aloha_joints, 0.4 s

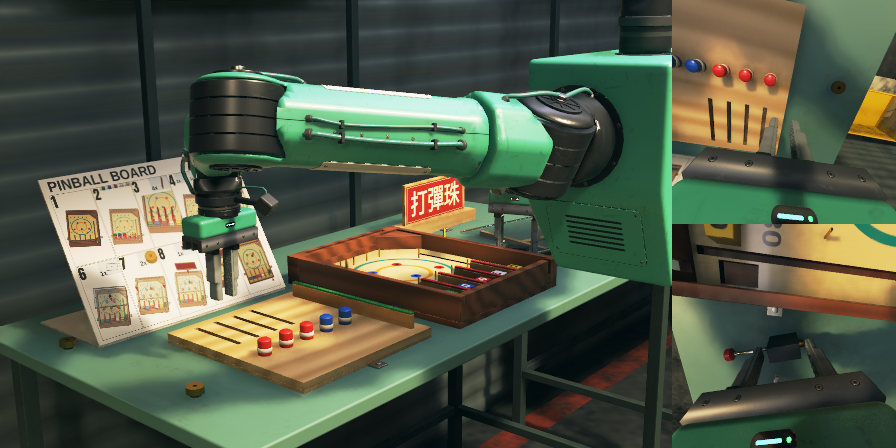R joints 73 70 -89 122 -103 81 -52, 455 -338 20, 0 0 -100, 96 27 0, 62. L joints 113 67 -124 109 95 -75 39, 527 398 97, 0 0 -100, 2 100 0, 18. Torso joints 604. Base. Camera -506 1270 519, 66 -72 -23, -74 -67 -2
[1.975, 1.163, -2.161, 1.909, 1.649, -1.314, 0.673, 0.16, 1.271, 1.220, -1.550, 2.135, -1.801, 1.405, -0.915, 0.56, 0.604, 0.000, 0.000, 0.000]

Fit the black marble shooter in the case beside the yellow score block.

[1.975, 1.163, -2.161, 1.909, 1.650, -1.314, 0.672, 0.16, 1.271, 1.218, -1.549, 2.134, -1.798, 1.408, -0.915, 0.31, 0.604, 0.000, 0.000, 0.000]
